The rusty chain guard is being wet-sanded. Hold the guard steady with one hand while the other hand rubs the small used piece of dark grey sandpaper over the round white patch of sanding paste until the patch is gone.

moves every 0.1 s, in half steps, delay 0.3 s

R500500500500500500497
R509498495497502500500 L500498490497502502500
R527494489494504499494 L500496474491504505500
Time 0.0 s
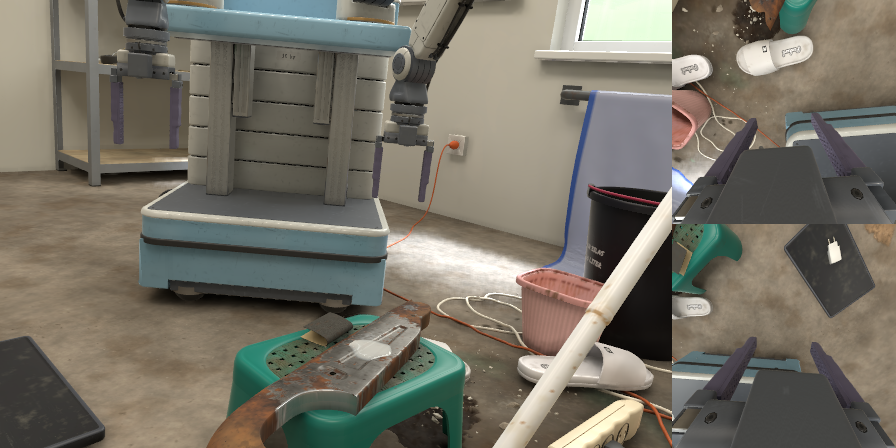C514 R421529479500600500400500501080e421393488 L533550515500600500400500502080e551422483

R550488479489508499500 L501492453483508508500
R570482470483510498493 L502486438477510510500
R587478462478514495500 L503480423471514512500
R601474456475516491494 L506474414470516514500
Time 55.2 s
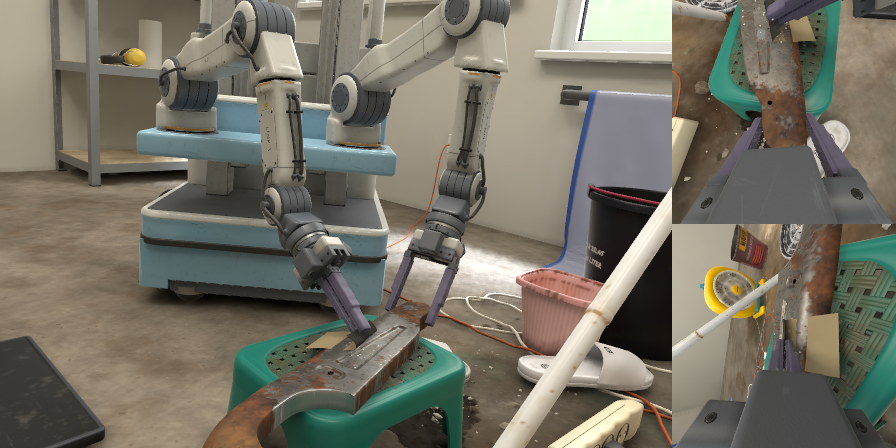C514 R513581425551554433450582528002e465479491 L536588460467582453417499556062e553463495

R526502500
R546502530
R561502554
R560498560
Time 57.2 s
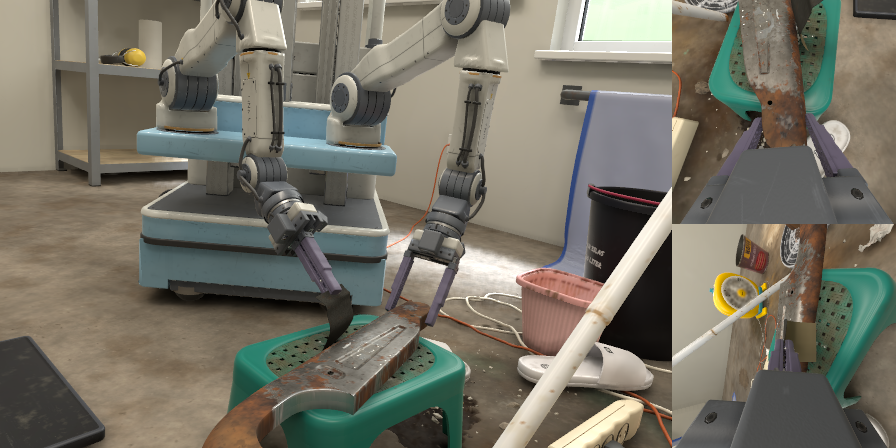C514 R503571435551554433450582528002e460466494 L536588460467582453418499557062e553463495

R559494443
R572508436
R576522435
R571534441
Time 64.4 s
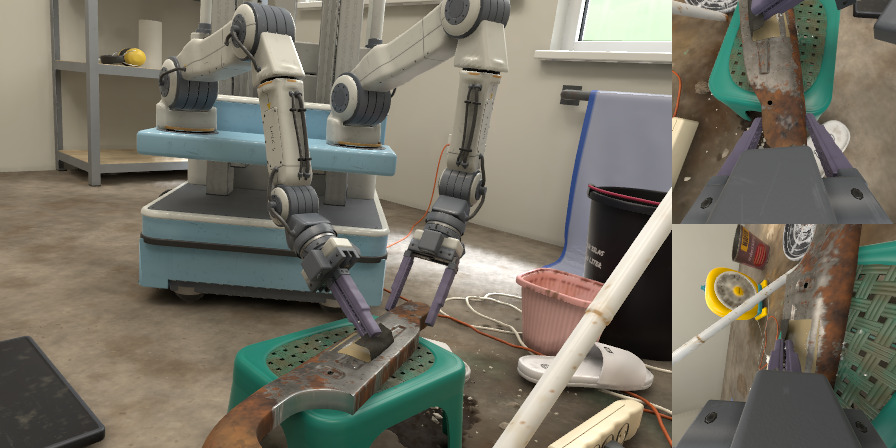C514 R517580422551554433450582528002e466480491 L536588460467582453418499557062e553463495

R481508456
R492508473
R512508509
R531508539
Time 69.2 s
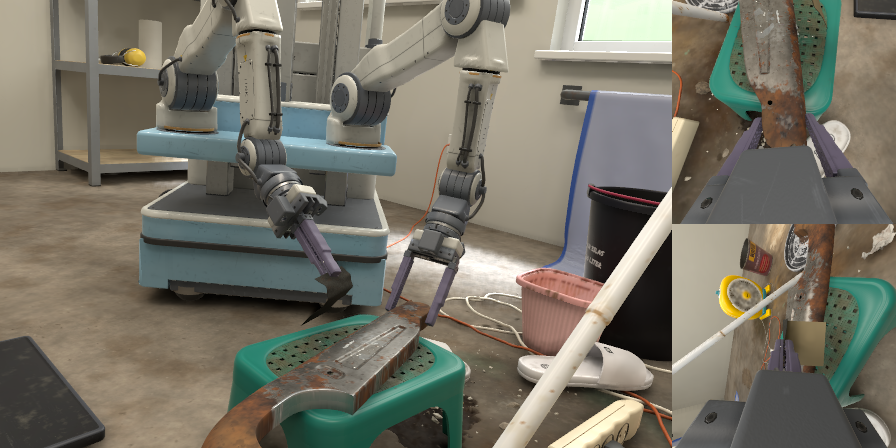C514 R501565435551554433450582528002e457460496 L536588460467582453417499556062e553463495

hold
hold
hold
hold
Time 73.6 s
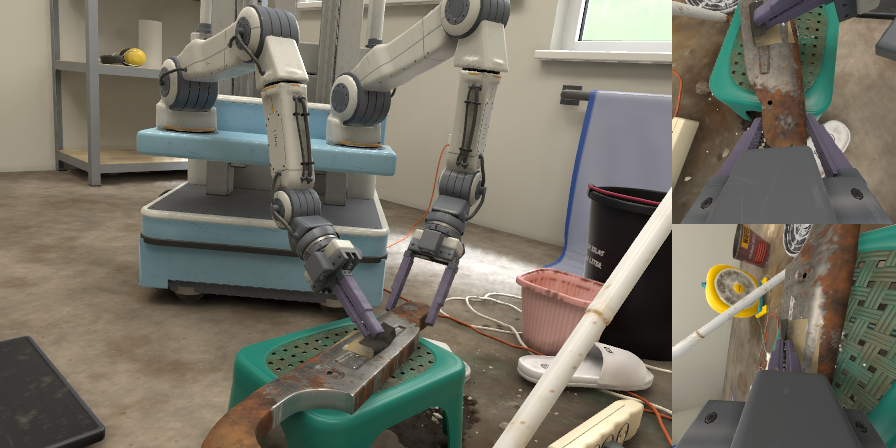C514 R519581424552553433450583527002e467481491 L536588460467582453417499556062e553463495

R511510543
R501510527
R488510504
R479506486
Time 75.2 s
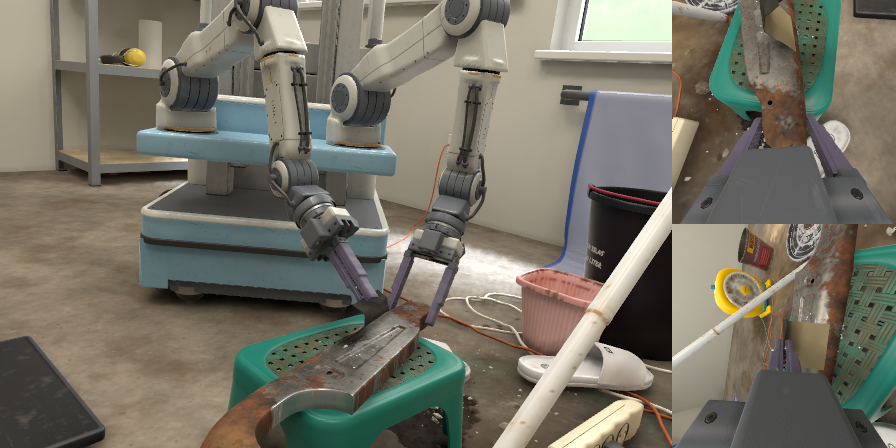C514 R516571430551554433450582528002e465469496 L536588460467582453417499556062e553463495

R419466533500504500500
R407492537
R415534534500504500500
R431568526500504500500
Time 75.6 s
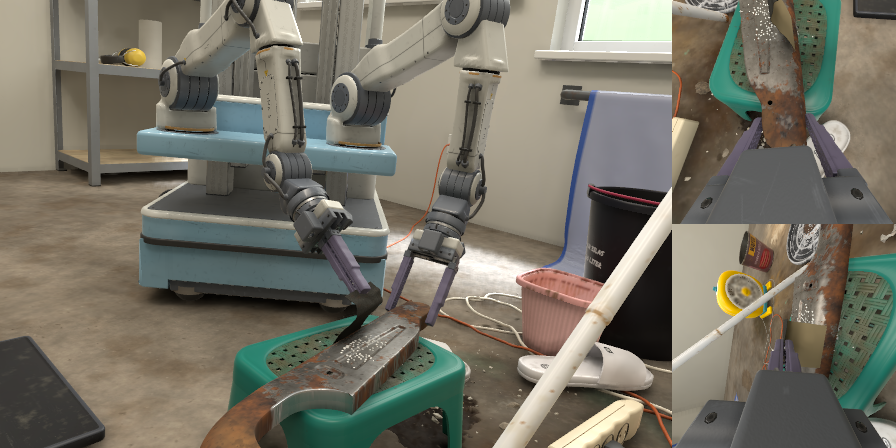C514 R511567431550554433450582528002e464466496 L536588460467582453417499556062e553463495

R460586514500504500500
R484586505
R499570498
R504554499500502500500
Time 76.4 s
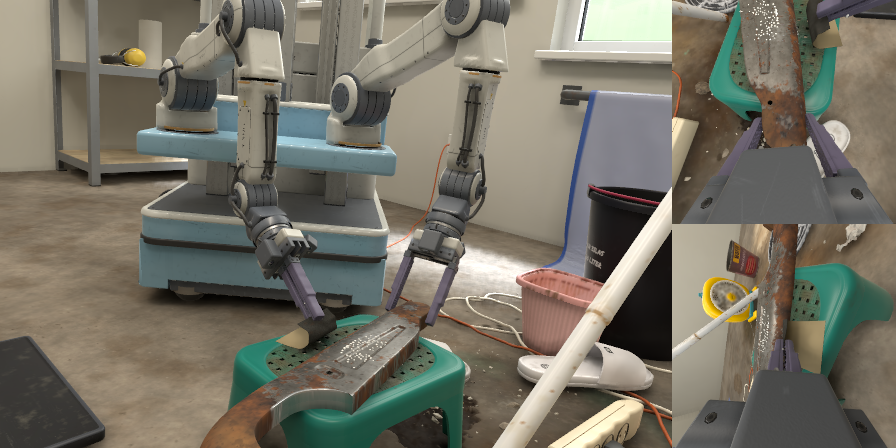C514 R498583437548554431451582530002e461475490 L536588460467582453418499557062e553463495

hold
R499474498
R501444494500498500500
R512416480
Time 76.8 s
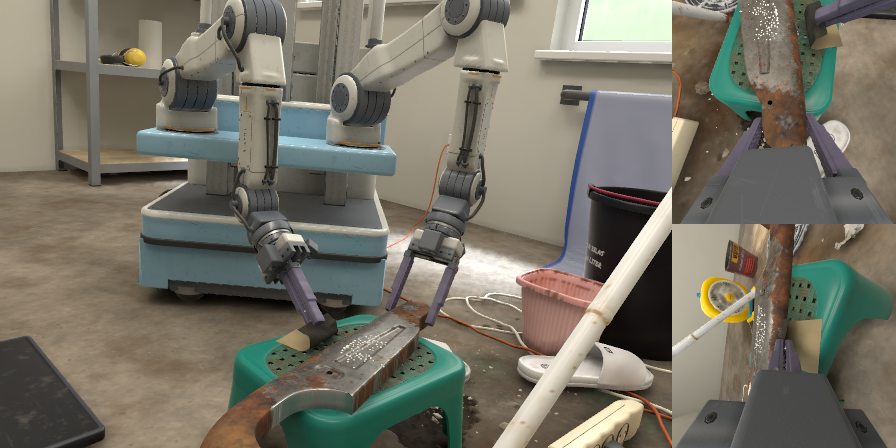C514 R498585437548554431451582530002e462477489 L536588460467582453418499557062e553463495

R528406465500496500500
R553422445500494500500
R575446431
R587482423500494500500
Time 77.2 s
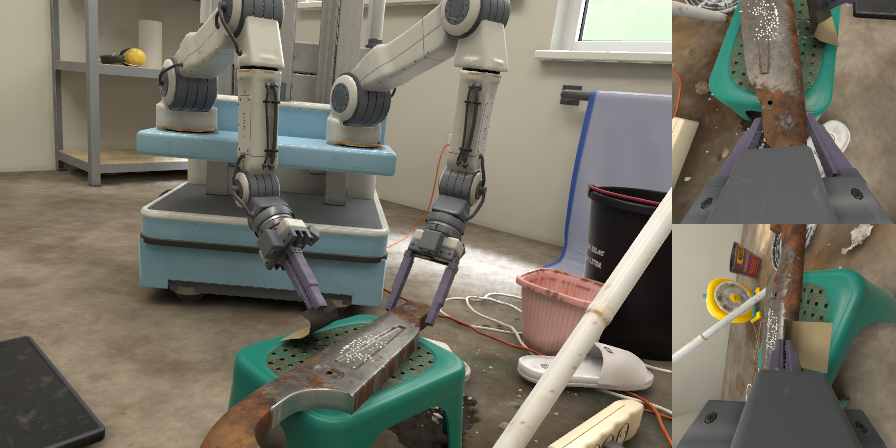C514 R499576435548554431451582530002e460471491 L536588460467582453418499557062e553463495

R587510429
R566534448500496500500
R542548469
R520552487
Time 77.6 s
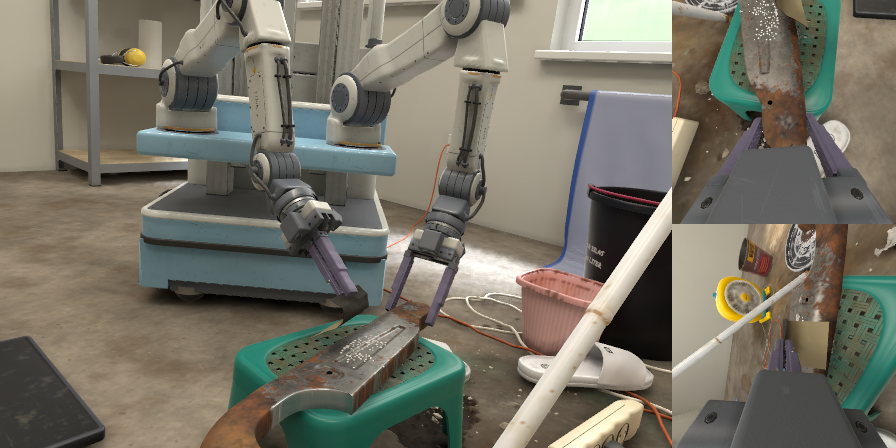C514 R510568425550554433450582528002e460466494 L536588460467582453418499557062e553463495

R511550494
R505540496
R502530493
R492520481
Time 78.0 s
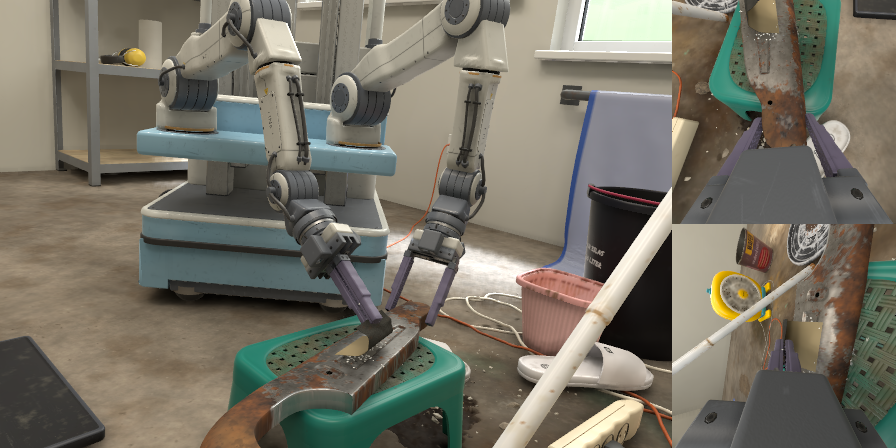C514 R517575419551554433450582528002e464476491 L536588460467582453418499557062e553463495

R483510465
R481506466
R488502481
R503500510
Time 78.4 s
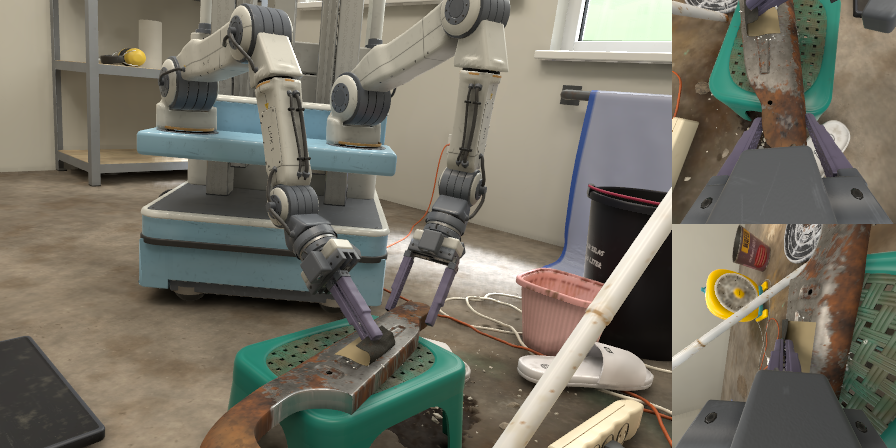C514 R517580418551554433450582528002e465481490 L536588460467582453418499557062e553463495

R517500535
R528500552
R532500556
R525500541
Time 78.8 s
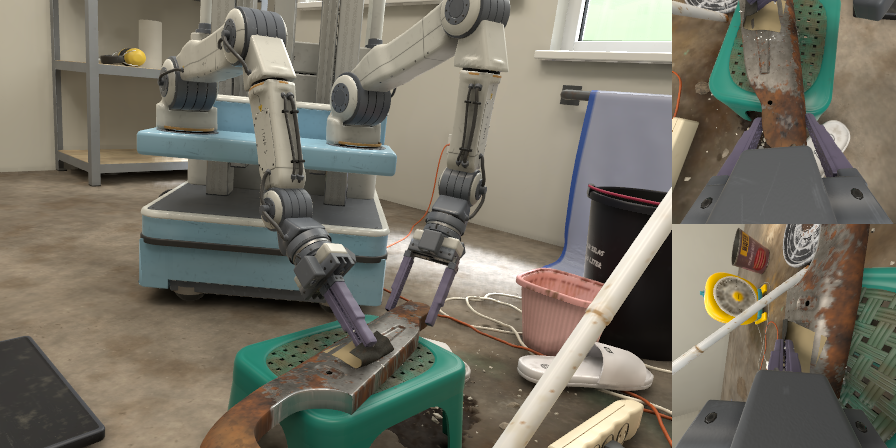C514 R516581415551554433450582528002e463482488 L536588460467582453418499557062e553463495

R515500522
R499500488
R487500461
R478500443
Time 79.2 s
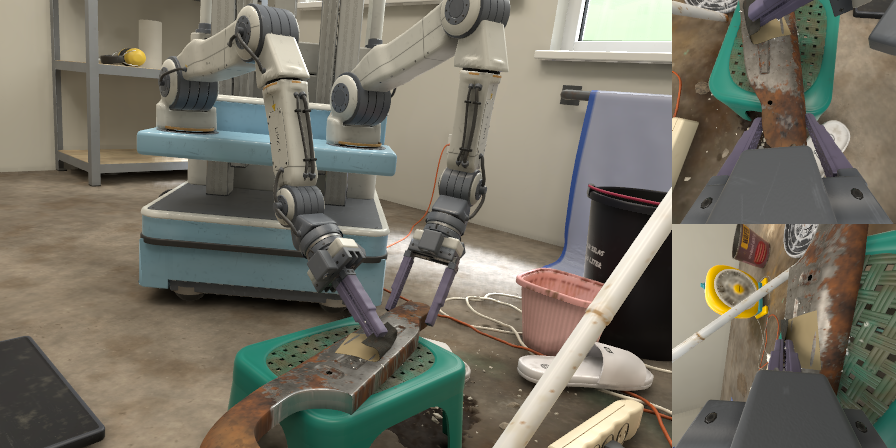C514 R520581423551554433450582528002e467480492 L536588460467582453418499557062e553463495

R476500440
R484500454
R496500475
R514500504
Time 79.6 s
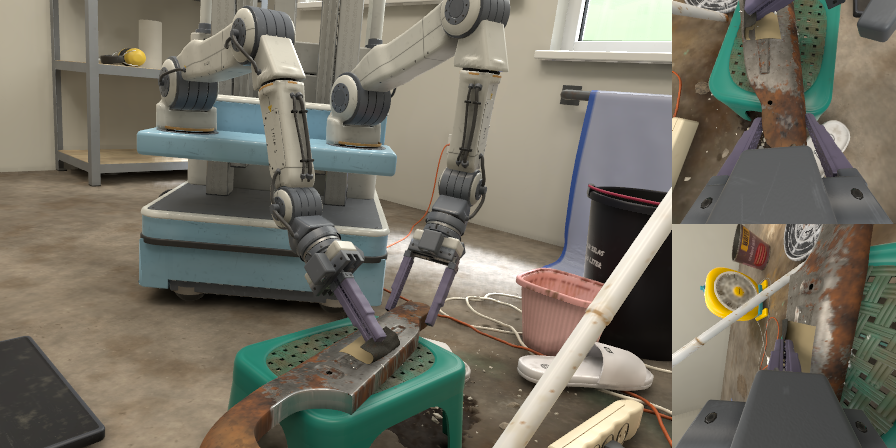C514 R518581418551554433450582528002e466482490 L536588460467582453418499557062e553463495

R526500530
R537500547
R538500551
R533500538
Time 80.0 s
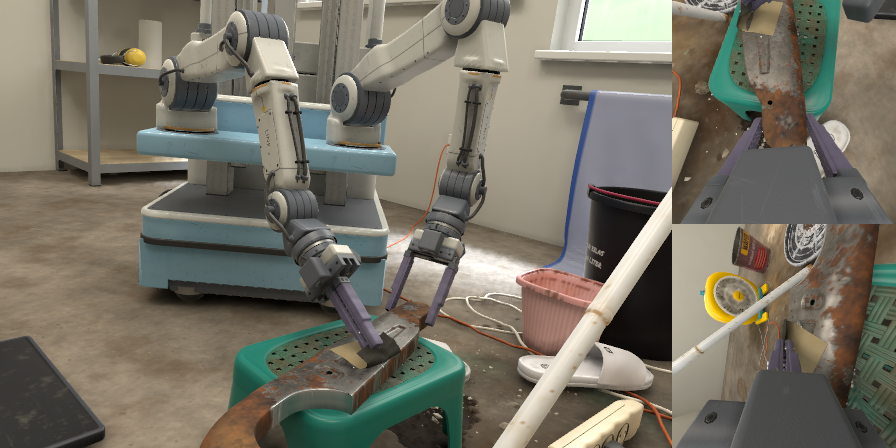C514 R518581414551554433450582528002e463483488 L536588460467582453418499557062e553463495

R519500518
R502500486
R490498465
R487486464
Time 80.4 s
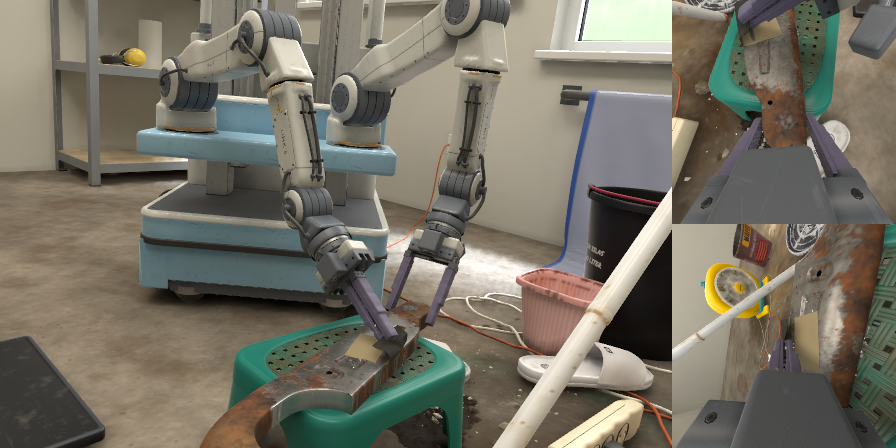C514 R523581421551554433450582528002e468482492 L536588460467582453418499557062e553463495

R490468477
R488442497
R479422512
R456418532
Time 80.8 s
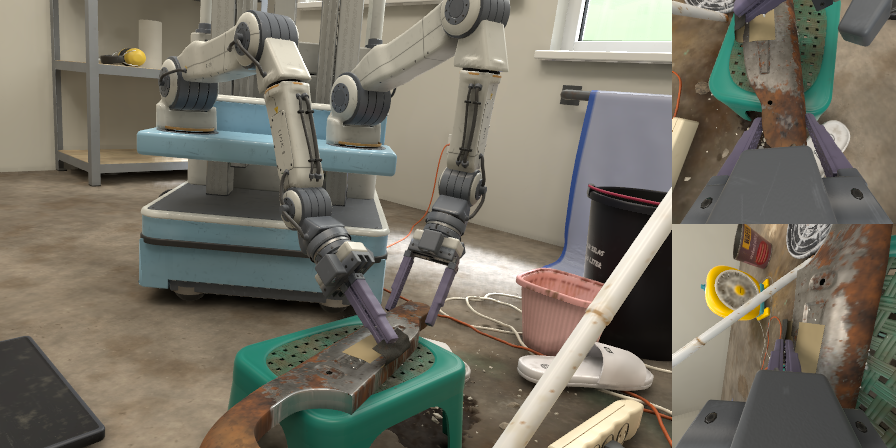C514 R522580417551554433450582528002e467483491 L536588460467582453418499557062e553463495

R436428551
R414452568 L500504500499500498500
R403476577
R404502576
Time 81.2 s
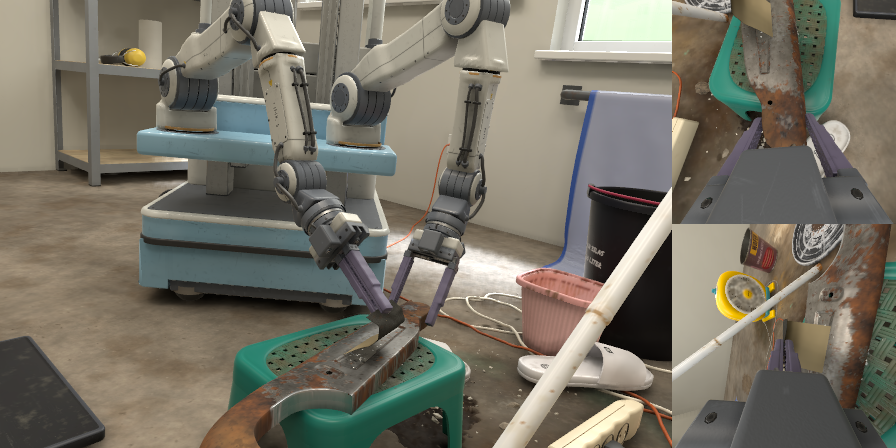C514 R518568419551554433450582528002e464473493 L536588460467582453418499557062e553463495

R415522567
R434538552
R451544538
R470536524
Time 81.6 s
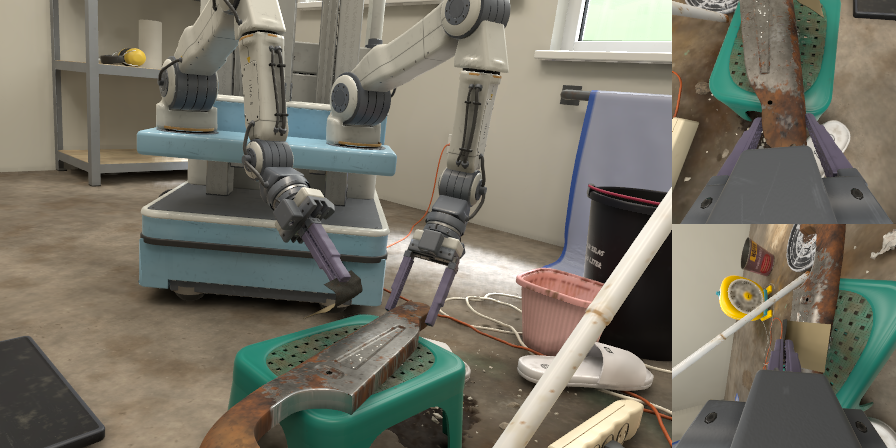C514 R504565431551554433450582528002e458462495 L536588460467582453418499557062e553463495

hold
hold
hold
hold
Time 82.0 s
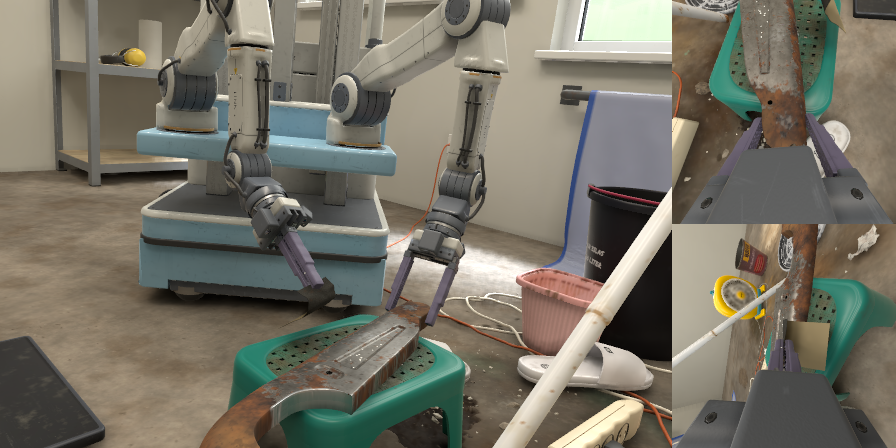C514 R496571437551554433450582528002e456464492 L536588460467582453417499556062e553463495

hold
hold
hold
hold
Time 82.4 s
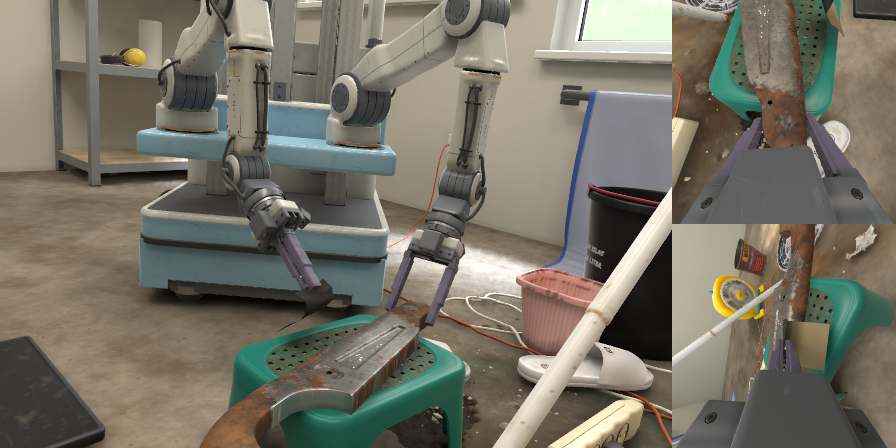C514 R496571437551554433450582528002e456465492 L536588460467582453417499556062e553463495

hold
hold
hold
hold
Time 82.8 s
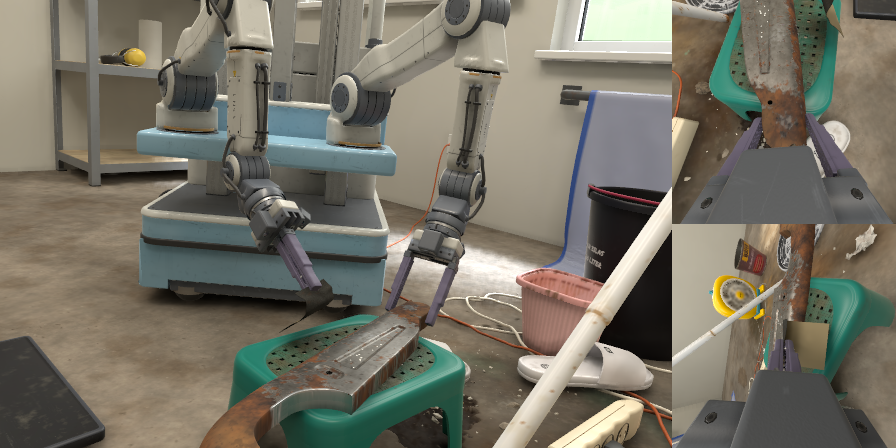C514 R496571437551554433450582528002e456465492 L536588460467582453417499556062e553463495

hold
R503520500500502500500
R506542498500504500500
R512560496500506500500
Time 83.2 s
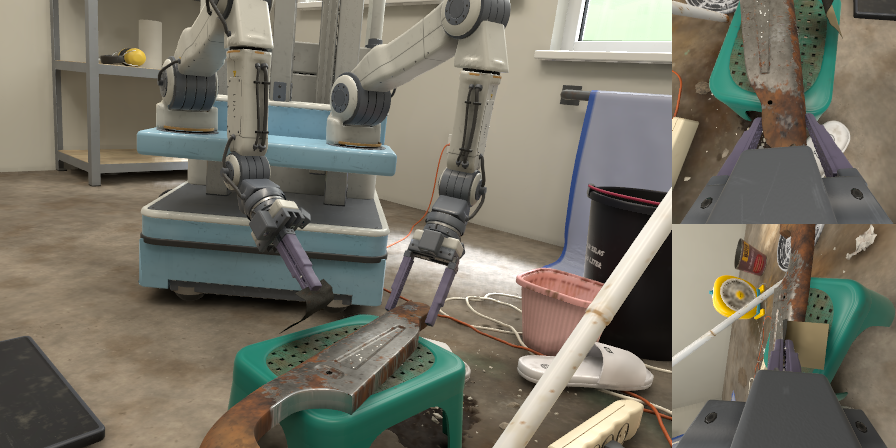C514 R496571437551554433450582528002e456465492 L536588460467582453417499556062e553463495

R515566493500508500500
R515560493
R512548493500506500500
R508530494
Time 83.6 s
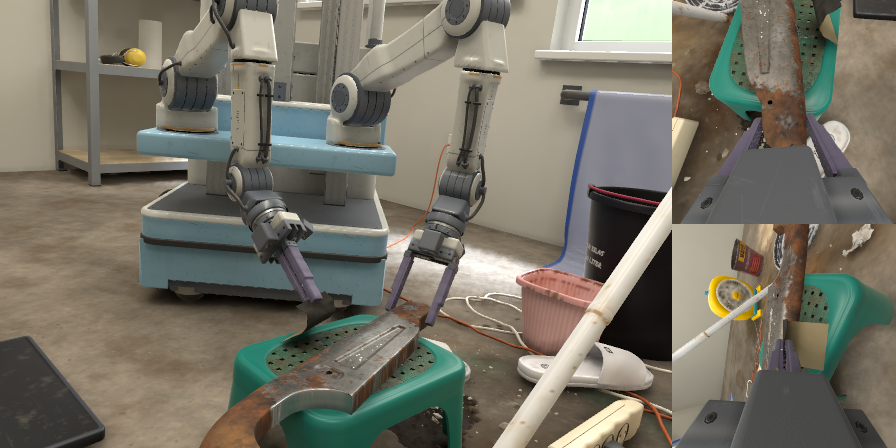C514 R497577437550554432450582529002e458469491 L536588460467582453417499556062e553463495

hold
hold
hold
hold
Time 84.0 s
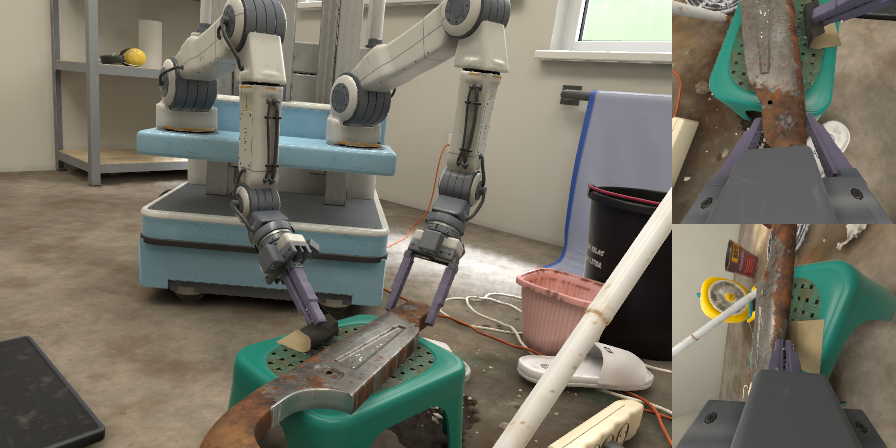C514 R499585436548554431451582530002e462477489 L536588460467582453417499556062e553463495

R500500500500500500514 L502504499499502498518
hold
L500500497
L500498500499500498500
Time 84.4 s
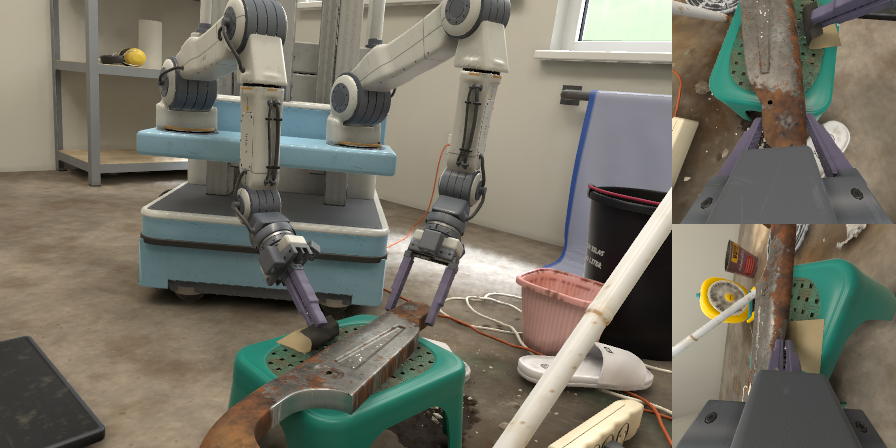C514 R499585435548554431451582530003e462478489 L536588461467582453417499556067e554463495

R498500504
R497496505
R491492512500500500503 L501494502
R486486518 L505482506
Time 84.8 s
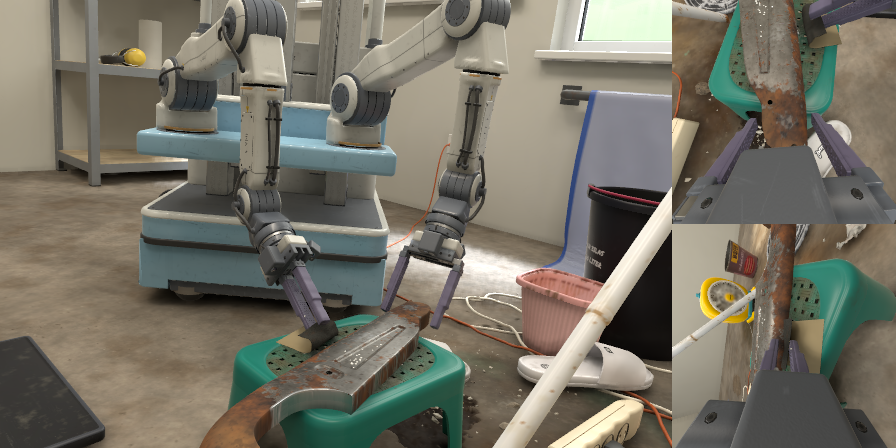C514 R499585435548554431451582530016e462478489 L536589460467582453418500557080e554464495

R478472533 L510462515
R467448546 L515444526
R464424551500500500525 L520430535
R469402548 L522424541
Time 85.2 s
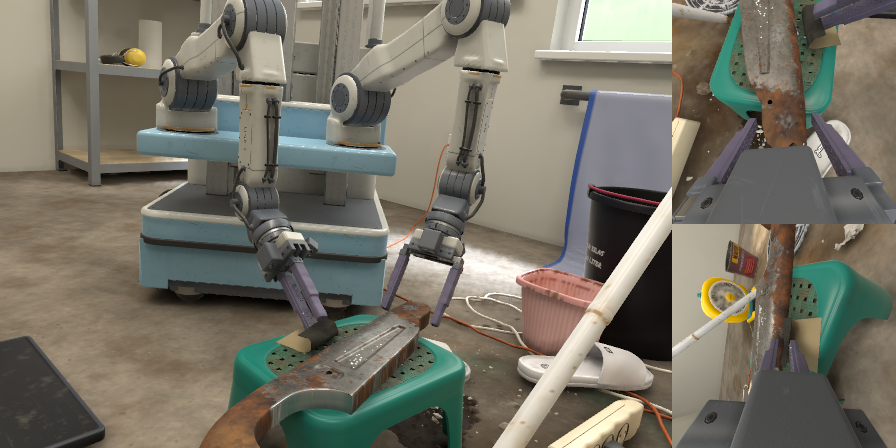C514 R498583437548554431451582530016e462477490 L536587461467582453418500557080e553463495

R476396537500500500519 L522426544
R483398526 L522434541
R488420517 L516450533
R493450508 L510470520
